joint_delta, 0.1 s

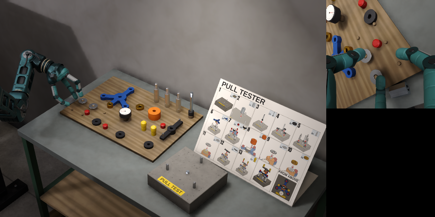R joints -22 31 83 -86 -109 -120, 512 -25 75, -2 -63 -77, -19 76 -62, 58, tips 0 -37 153, 32 19 153, -32 19 153. Torso joints 658. Base. Camera -759 -1131 1271, 70 38 -61, 47 -88 -1

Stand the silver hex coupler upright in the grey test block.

R528524571632490413499t500500500i500500500m500500500 B500500500
